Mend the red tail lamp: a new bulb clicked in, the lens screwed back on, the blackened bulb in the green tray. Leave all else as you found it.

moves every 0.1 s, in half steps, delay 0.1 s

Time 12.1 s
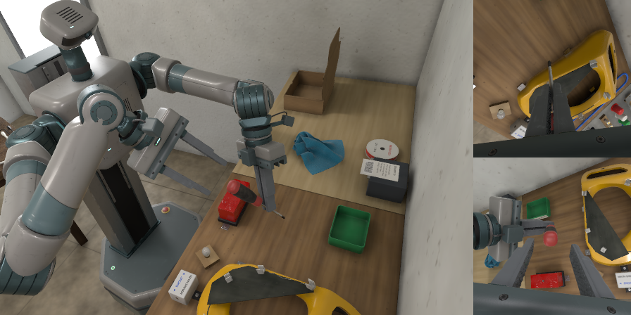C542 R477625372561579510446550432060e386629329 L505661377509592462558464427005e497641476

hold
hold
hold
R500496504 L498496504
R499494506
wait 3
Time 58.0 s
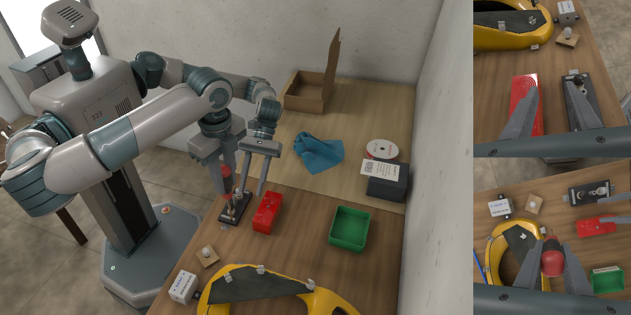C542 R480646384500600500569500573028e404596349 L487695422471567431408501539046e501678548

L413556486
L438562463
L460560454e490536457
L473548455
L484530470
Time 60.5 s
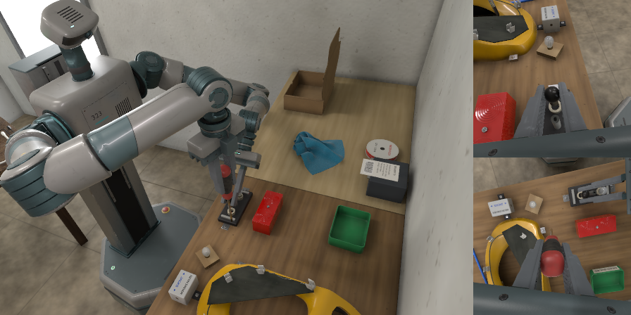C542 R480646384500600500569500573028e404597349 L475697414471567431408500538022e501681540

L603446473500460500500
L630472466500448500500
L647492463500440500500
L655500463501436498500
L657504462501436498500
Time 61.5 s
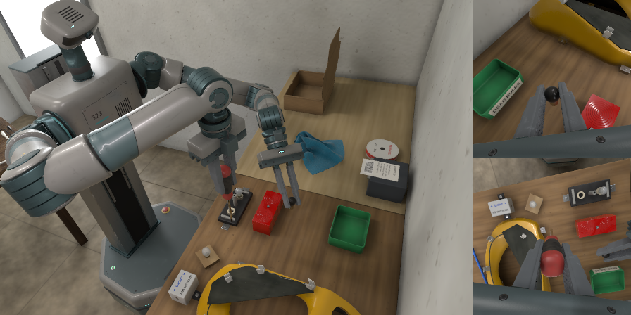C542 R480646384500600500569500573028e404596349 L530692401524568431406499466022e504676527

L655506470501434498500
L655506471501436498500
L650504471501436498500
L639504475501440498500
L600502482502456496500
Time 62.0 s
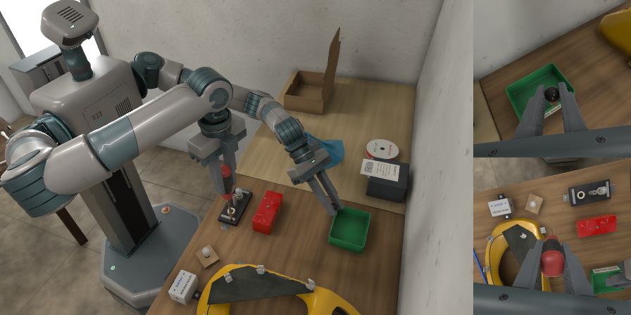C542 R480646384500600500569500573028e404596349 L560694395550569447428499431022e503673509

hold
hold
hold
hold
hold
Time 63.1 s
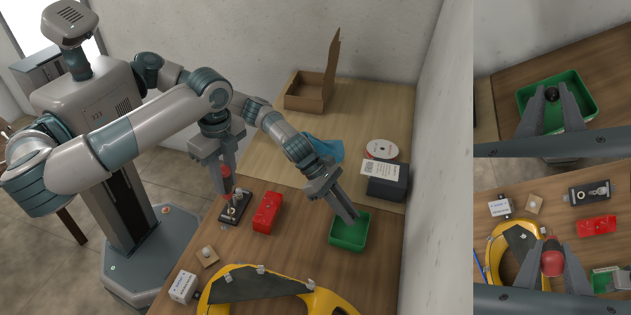C542 R480646384500600500569500573028e404596349 L567705393556568453436500423022e500678503

L497538501
hold
L497504501500500500500
hold
L497498501
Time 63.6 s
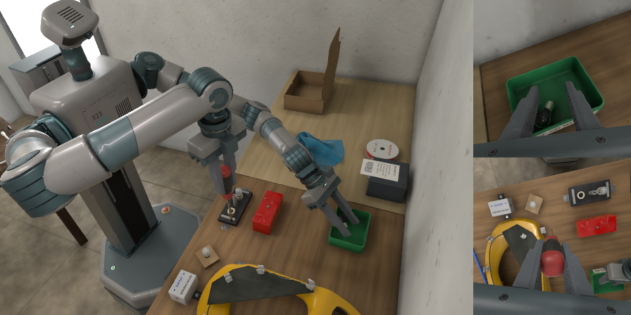C542 R480646384500600500569500573028e404596349 L567712393556568453436499423044e499680503

hold
hold
hold
L496470504
L490442506
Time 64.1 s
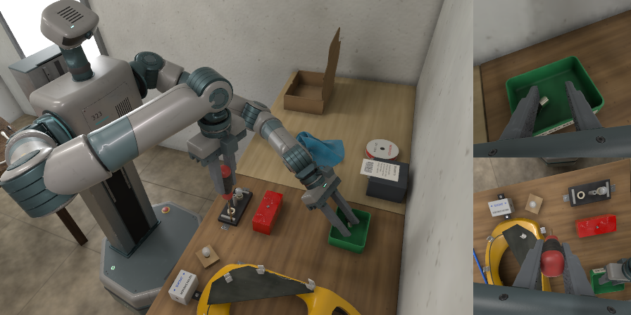C542 R480646384500600500569500573028e404596349 L567712393556568453436500423044e499680503

L478404509500502500500
L460388509500504500500
L426402506500508500500e516466517
L391434500500514500500
L364464495500518500500
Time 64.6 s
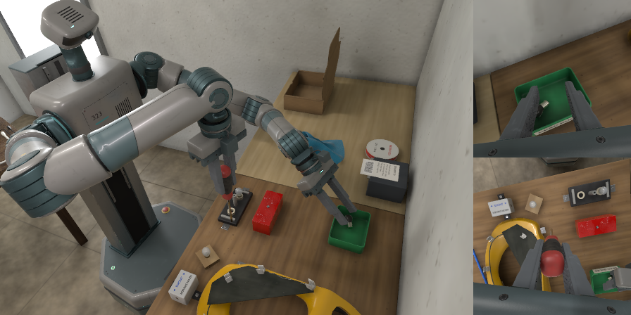C542 R480646384500600500569500573028e404596349 L560695394555568452434500425044e502674506

L351482494500520500503
L346492491500522500500
L343494489500522500500
L341496488500522500500
L340496490500522500500
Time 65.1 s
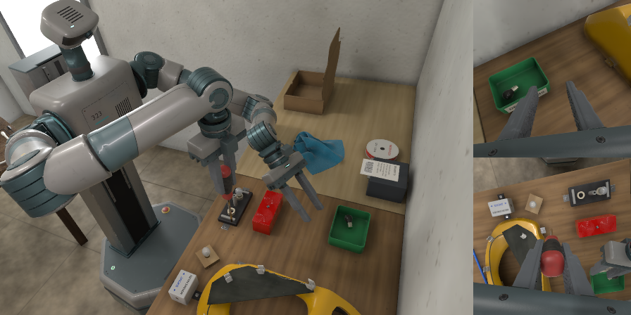C542 R480646384500600500569500573028e404596349 L532692393549568445425500434047e501678509

L340496490500524500500
L342496491499524502500
L342496491499522502500
L343496489499522502500
L341494488500522500500
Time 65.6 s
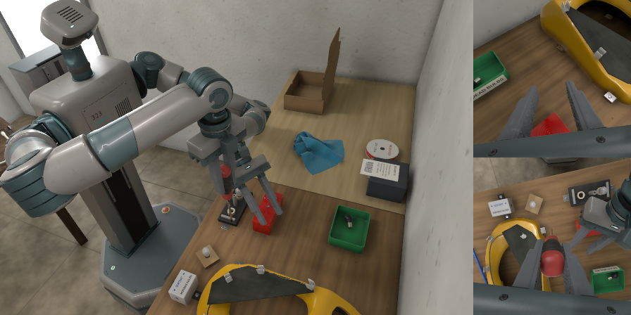C542 R480646384500600500569500573028e404596349 L502691391540567438416500446047e498682504

L342494491500522500503
L342494491500522500500
L343496492500522500500
L343494492500522500500e471508437
L351494494500522500500
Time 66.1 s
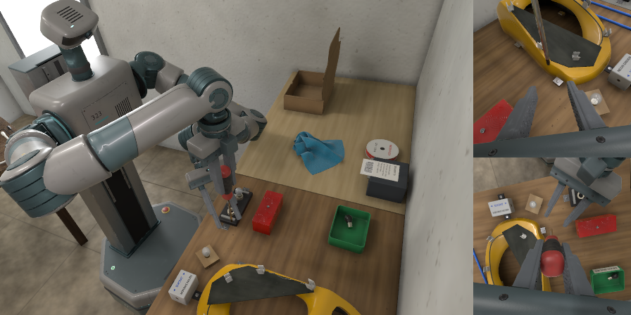C542 R480646384500600500569500573028e404596349 L471690388531567433409500458050e493685493

L391494495
L436496499500510500500
hold
hold
hold
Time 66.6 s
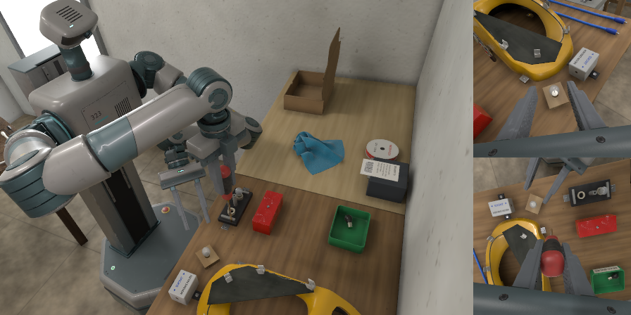C542 R480646383500600500569500573028e404596349 L455690387525567430406500466050e490686486

hold
hold
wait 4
L503520495
L507540486500500500496
L511568474
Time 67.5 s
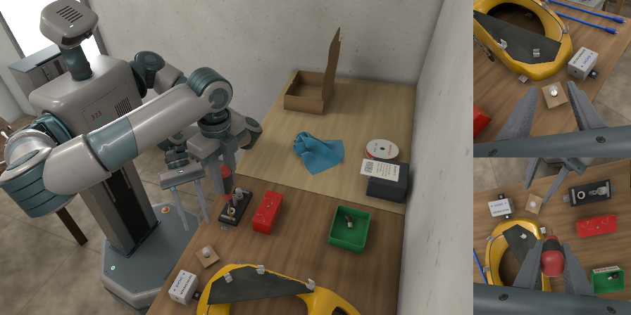C542 R480646383500600500569500573028e404596349 L455692387525567430406500466046e489687487

L515580465
L515582461
L515572461
L514558462
L511544468
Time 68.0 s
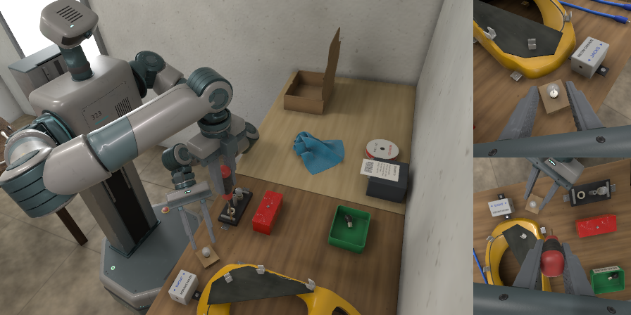C542 R480646383500600500569500573028e404596349 L458707379525567430406500466046e486694490

L507528477
hold
hold
hold
L499498502
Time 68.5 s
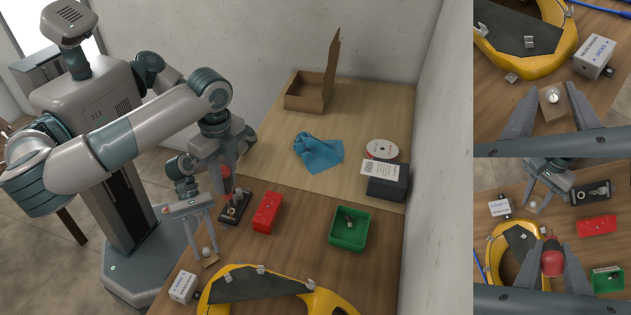C542 R480646383500600500569500573028e404596349 L459711376525567430406500466046e485696489

L499498502500500500460
L499498502500500500460
L499498502500500500460
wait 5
L499476502
L500454504
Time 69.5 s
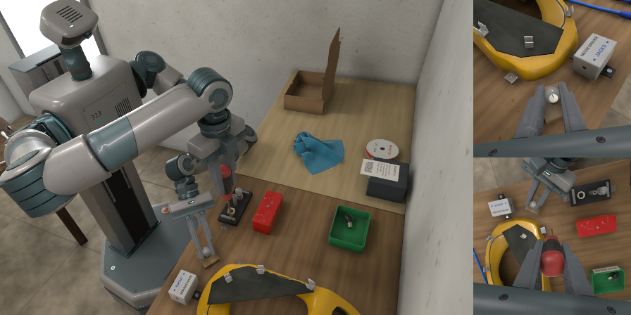C542 R480646383500600500569500573028e404596349 L459711376525567430406500466022e485696489

L505424516498504499500
L514408536500510500500
L527410562500526500500
L537426587500542500500e578440617
L539448597500558500500
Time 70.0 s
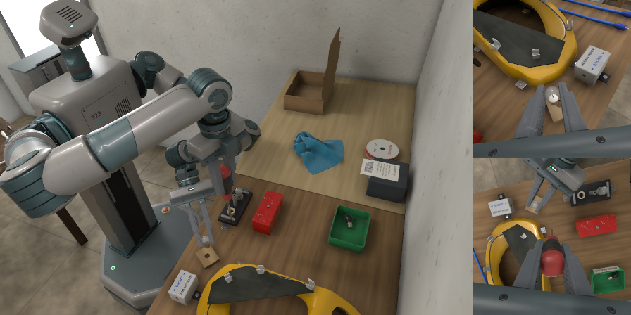C542 R480646383500600500569500573028e404596349 L462697381520567429404500473022e493687495

L535462597499570502500
L529470595499576502500
L529476595499576502500
L535484604497568501500
L542496610497556501500
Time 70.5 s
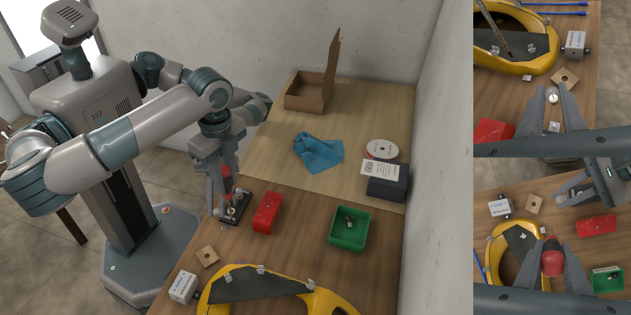C542 R480646384500600500569500573028e404596349 L468691400486568428402500519022e504676525

L539524593497538501500
L527550567499524502500
L514570536
L504572515
L500552504
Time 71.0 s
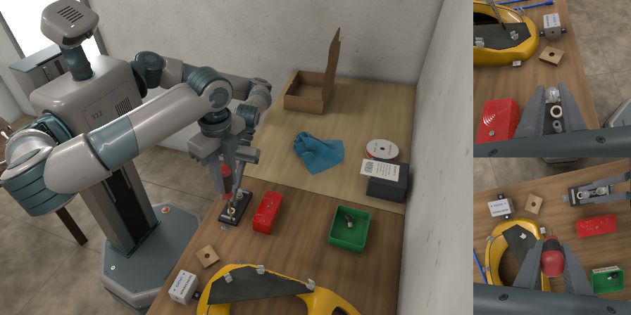C542 R480646384500600500569500573028e404596349 L474698414470567432408499540022e502679541

L499530502
hold
hold
hold
hold
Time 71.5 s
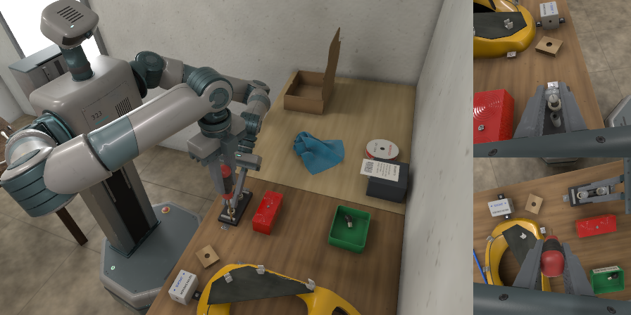C542 R480646384500600500569500573028e404596349 L475703415470567432408500540022e501681542

hold
hold
L496496498
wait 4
L499510502
L499520502
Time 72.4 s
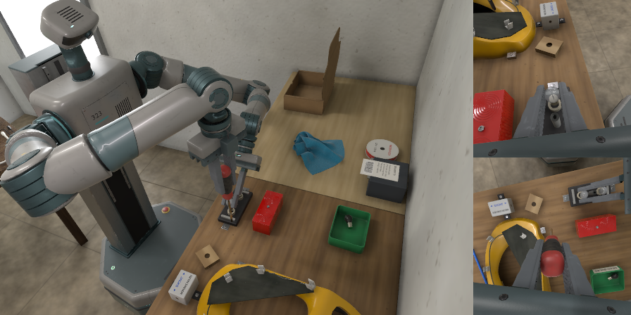C542 R480646384500600500569500573028e404596349 L475703414470567432408500540022e501681542

L499528502
L499528502
L499520502
hold
hold
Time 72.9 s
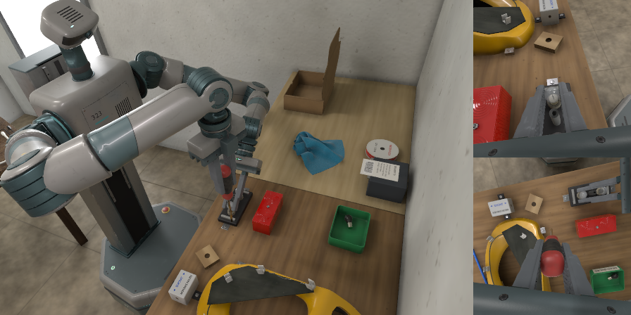C542 R480646384500600500569500573028e404596349 L475707415470567432408500540022e500683543

L497502501501500498500
hold
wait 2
L497508501
L497516501
L499522502
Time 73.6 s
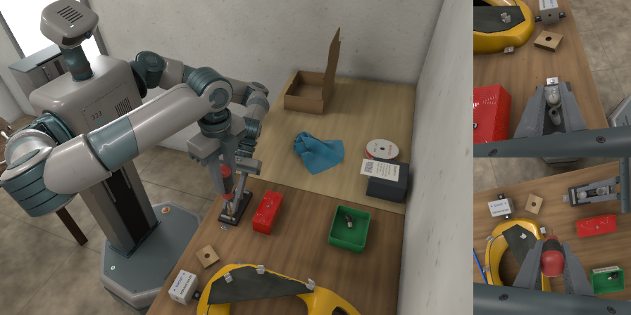C542 R480646384500600500569500573028e404596349 L475708414470567431408500540022e500683543

L499530502
L499538502
L499542502
L499544502
hold
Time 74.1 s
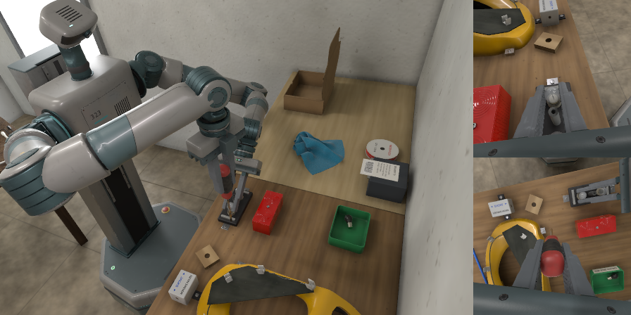C542 R479646384501600500569500573028e404597349 L475708414470564429409501540022e499685544

hold
hold
hold
L498530504
L498522504
L498514504
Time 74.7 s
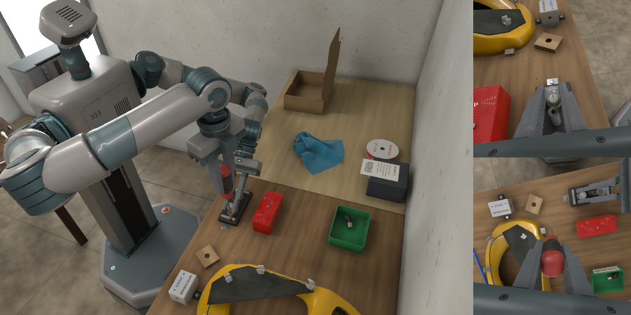C542 R480646384500600500569500573028e404597349 L475708414470564430408501540022e499685544

L498506504
L498502504
L498498504
L498496504
hold
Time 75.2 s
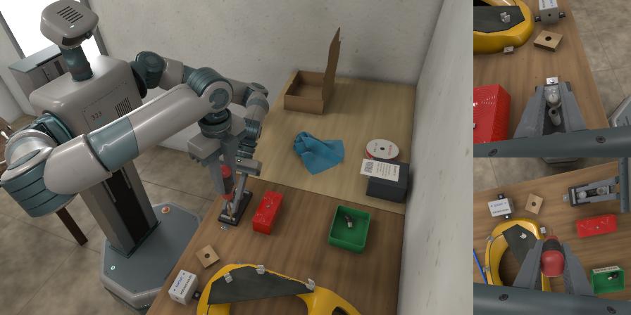C542 R480646383500600500569500573028e404597349 L475708414470566431408500540022e500684543

L498494504
hold
hold
L498496504
L498498504500500500524
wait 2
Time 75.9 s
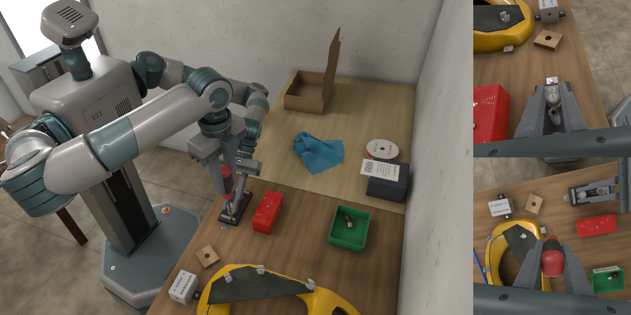C542 R480646384500600500569500573028e404596349 L475708415470567432408500540046e500684543

hold
L499496502
L503480508
L508460520500500500505
L527436531
L548426537500500500512
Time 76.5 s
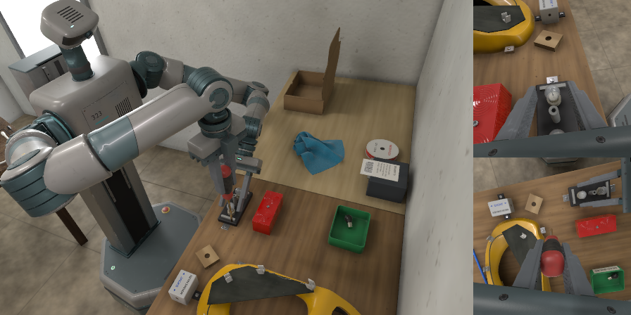C542 R480646384500600500569500573028e404596349 L476705416470567432408500540051e501681545

L579438530
L606462521500500500513
L622480511
L628492507500500500509
L618494505
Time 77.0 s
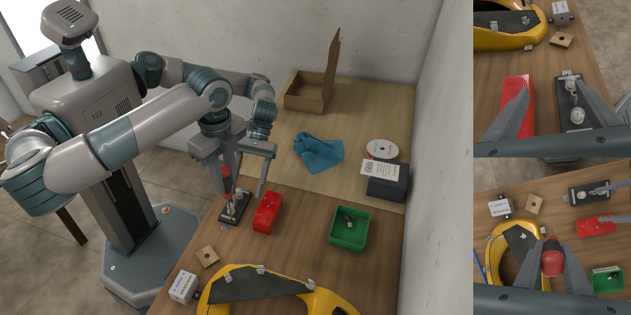C542 R480646384500600500569500573028e404596349 L493696421470567432408500540085e503675548

L598496504
L566496501
L535498502
hold
hold
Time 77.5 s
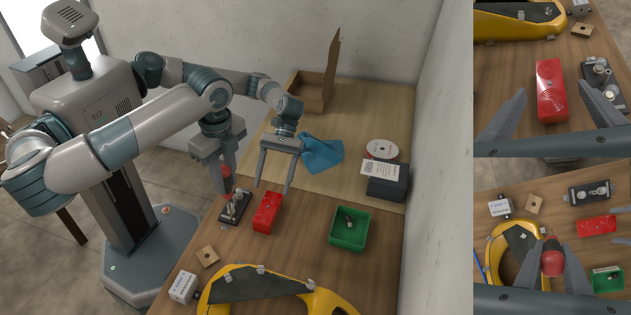C542 R480646384500600500569500573028e404596349 L509696422470567432408500540085e504673546

hold
L494514490501500498497
L489530477501500498494
L483552463
L479564452
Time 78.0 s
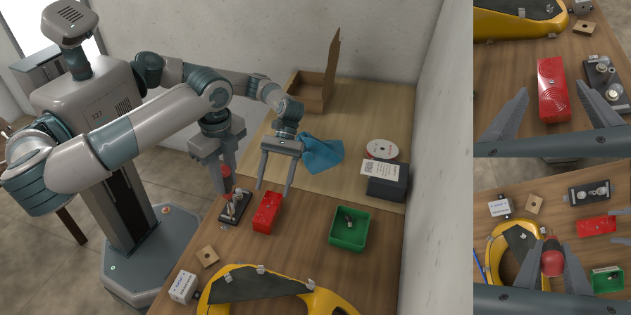C542 R480646384500600500569500573028e404596349 L508700419470567432408500540079e503675544

L476568448e492532458
L476562448
L479552452
L480542459
L486526473
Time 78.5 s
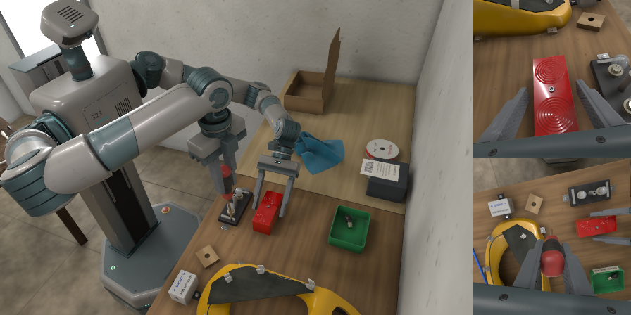C542 R480646384500600500569500573028e404596349 L504711410470567432409500540079e502680536

hold
hold
hold
hold
L498498499500500500474
hold
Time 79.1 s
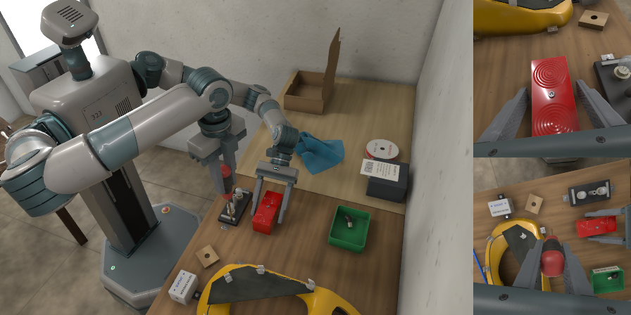C542 R480646384500600500569500573028e404596349 L504713408470567432408500540067e502681535

hold
L497498501
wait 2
L497474501
L497448501
L496412500
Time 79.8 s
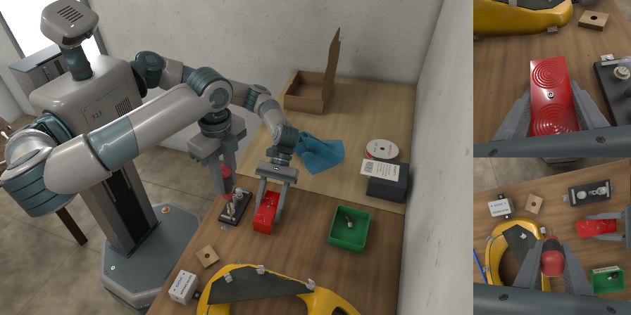C542 R480646384500600500569500573028e404596349 L503711408470567432408500540056e502680535

L489394504
L463396515
L435412528
L406440541
L388464547
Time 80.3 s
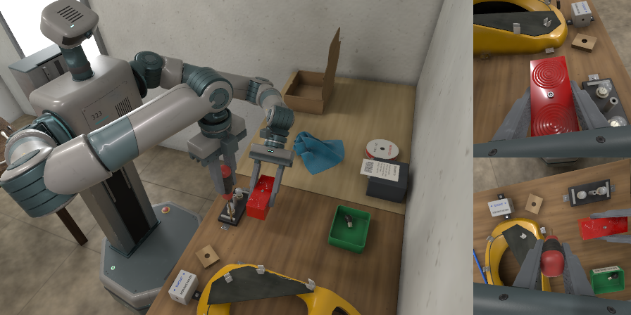C542 R480646384500600500569500573028e404596349 L496694411471567432408500540056e505673537

L384486550
L388506547
L418532535499500502500
L449554522
L477566511
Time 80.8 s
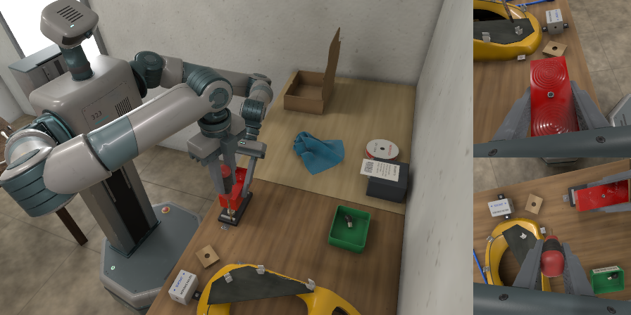C542 R480646384500600500569500573028e404596349 L478695419471567432408501539056e503675546

L489566504
L493546501
L496526500
hold
hold
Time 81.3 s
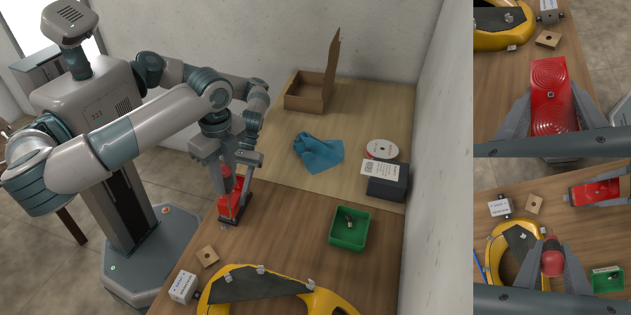C542 R480646384500600500569500573028e404596349 L477704419471567432408500540056e500680547

hold
hold
L499504502
L498510504
L498516504
L497520501
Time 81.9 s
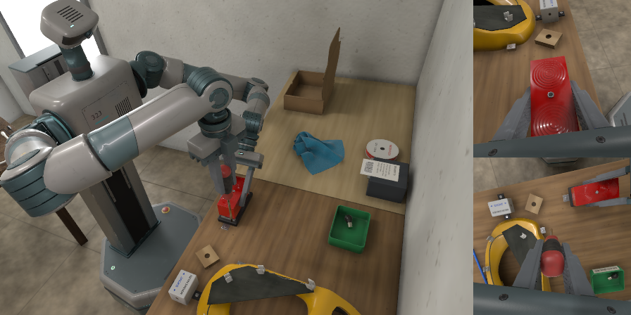C542 R480646384500600500569500573028e404596349 L477706419471567432408500540056e500681548

L497520501
L497520501
L497512501501500498500
hold
hold
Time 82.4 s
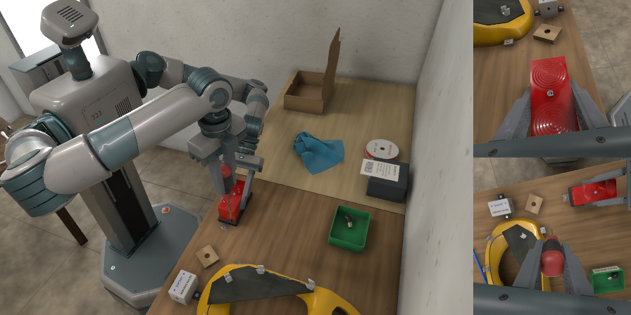C542 R480646384500600500569500573028e404596349 L477709419471567432408500540056e499683548

hold
L497500501500500500529
hold
hold
hold
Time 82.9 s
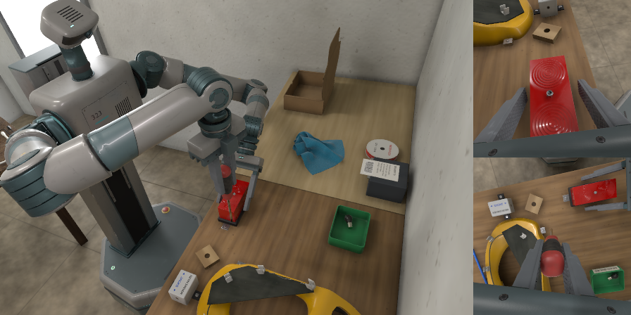C542 R480646384500600500569500573028e404596349 L477710419471567432408500540085e499683548

L501496503
L508480520495500502500
L515462541491500505500
L526442564486500506500
R498498508500498500500 L532428580483500507500e486466600
R498500537500488500500 L537420587480500508500e480462608
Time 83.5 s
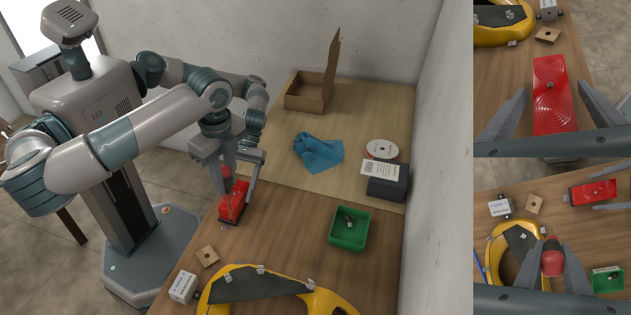C542 R480646384500600500569500573028e404596349 L480703427469562428408500540085e498680558

R498504572500476500500 L536418589479500510500
R497508610500466500500 L534424584480500508500
R496512634500458500500 L529434572483500507500
R494514649502454501500 L518454549
R495516651502452501500 L509472527494502504500
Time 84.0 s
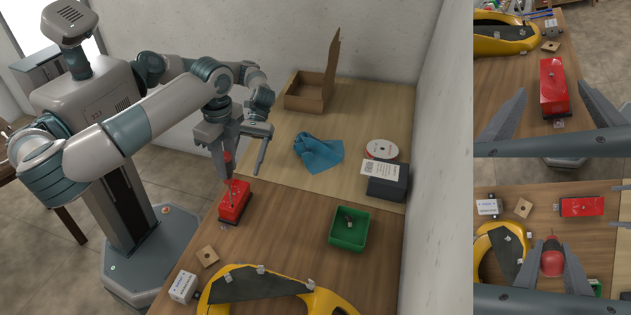C542 R480648403500600499552500586028e411596355 L487689443466552421408500539085e493673577

R494526638502450501500e559508561
R494536620502452501500
R493550581502454501500 L498498499
R493556546502458501500
R494544517
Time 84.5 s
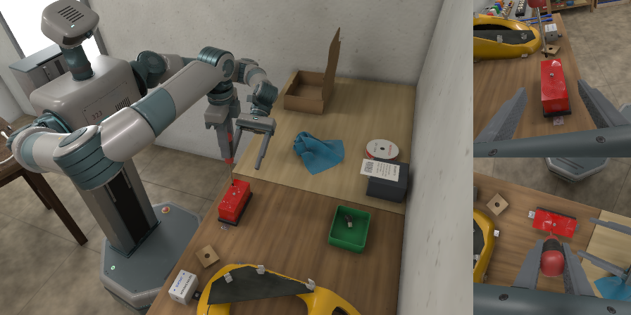C542 R479656425499600500523500597028e421599364 L487688444465550421408500540085e492673578

R496526504501484498500
R497508501
hold
hold
hold
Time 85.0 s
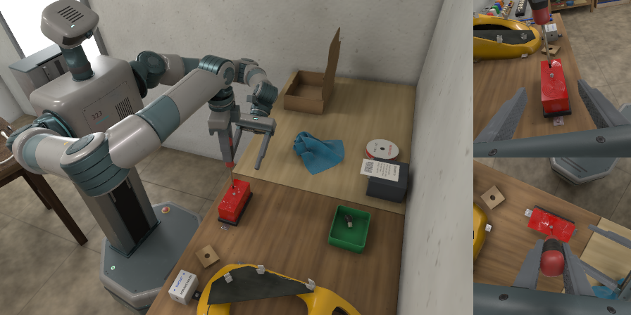C542 R479659425500600500516500599028e421602364 L487688444465550421408500540085e492673578

R497506496500510500500
R496512496500518500500
R496518496500526500500
R496518498500528500500
R496512498500522500500
hold
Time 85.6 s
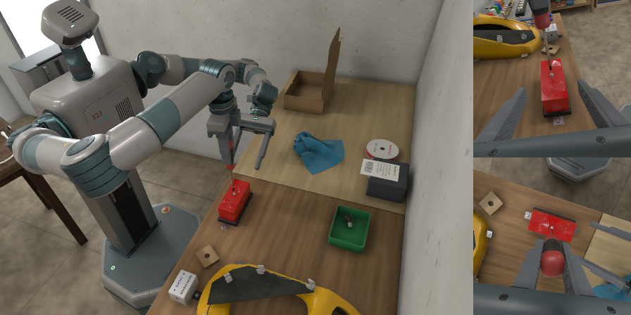C542 R479662425500600500528500596028e421603363 L487688444465550421408500540085e492673578

hold
hold
hold
R497512501500502500500
R497524501500510500500
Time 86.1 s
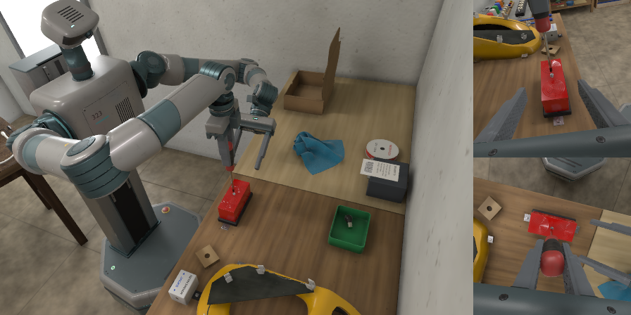C542 R479663425500600500532500595028e421603363 L487688444465550421408500540085e492673578

R499524502500550500500e502502501
R498516499500596500500e497484505
R498508499500636500500e495468511
R498508499500656500500
R498508499500662500500
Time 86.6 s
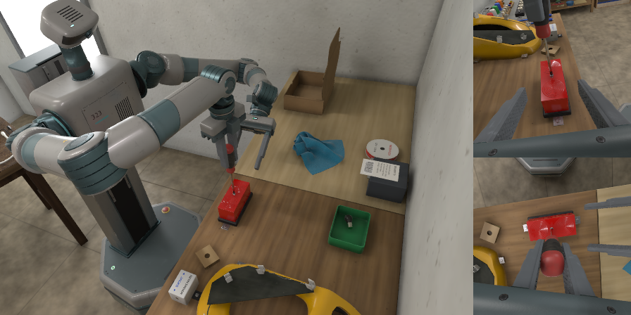C542 R479665425500600500580500561028e420599364 L487688444465550421408500540085e492673578

R498508499500664500500
R498508499500664500500e490460515
R498508499500666500500e488456519
R498508499500666500500e489454522
R496508498500666500500e488454523
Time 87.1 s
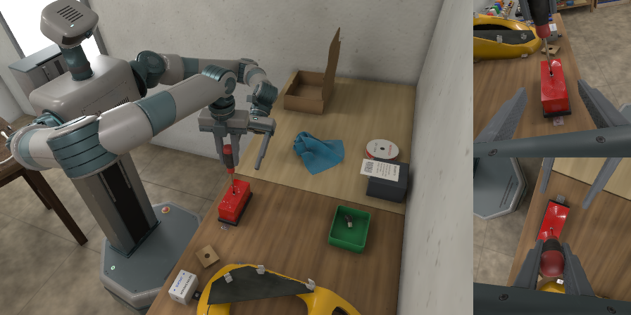C542 R480665425500600500590500457028e418591367 L487688444465550421408500540085e492673578

R496508498500666500500
R496508498501666498500
R496508498501666498500
R496508498500666500500e487448536
R496508500500666500500
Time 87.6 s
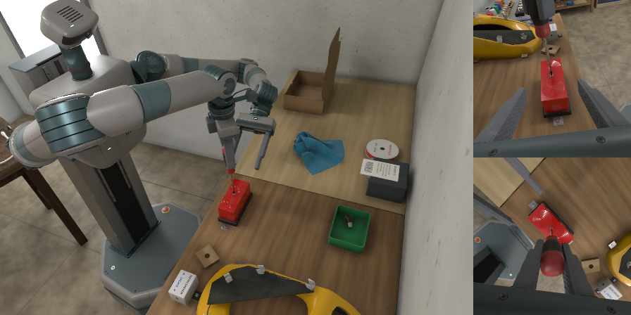C542 R479665424500600500503500400028e415581372 L487688444465550421408500540085e492673578

R496508500500666500500
R496508500498664499500
R496508500498664499500
R497508501500664500500e491444564
R497506501500658500500e489446568
